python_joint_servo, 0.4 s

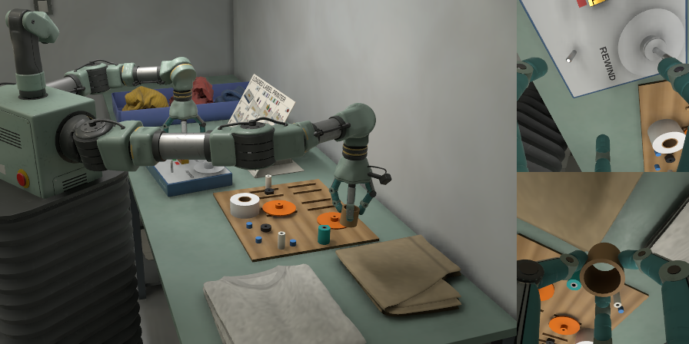R joints 105 69 -106 55 -120 111 -18, 459 -653 174, 0 0 -100, -83 55 0, 37, tips 0 -26 146, 22 13 146, -25 14 146. L joints 90 13 -84 73 -131 117 6, 571 41 163, 0 0 -100, 96 -26 0, 120, tips 0 68 147, 59 -34 146, -59 -34 147. Torso joints 369. Base. Camera -753 -1313 866, 72 57 -40, 62 -78 0
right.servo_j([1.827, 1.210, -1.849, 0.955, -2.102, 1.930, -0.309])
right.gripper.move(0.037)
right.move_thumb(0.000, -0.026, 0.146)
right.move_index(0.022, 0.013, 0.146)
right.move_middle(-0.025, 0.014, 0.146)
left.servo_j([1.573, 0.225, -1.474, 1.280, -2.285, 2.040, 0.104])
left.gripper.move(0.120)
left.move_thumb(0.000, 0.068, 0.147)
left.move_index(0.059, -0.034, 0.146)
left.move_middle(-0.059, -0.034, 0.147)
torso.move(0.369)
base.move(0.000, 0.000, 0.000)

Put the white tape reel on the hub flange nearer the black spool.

right.servo_j([1.826, 1.209, -1.848, 0.952, -2.101, 1.929, -0.310])
right.gripper.move(0.022)
right.move_thumb(0.000, -0.016, 0.143)
right.move_index(0.010, 0.005, 0.141)
right.move_middle(-0.013, 0.008, 0.142)
left.servo_j([1.573, 0.224, -1.474, 1.279, -2.285, 2.040, 0.104])
left.move_middle(-0.059, -0.034, 0.146)
base.move(0.013, 0.020, -0.238)
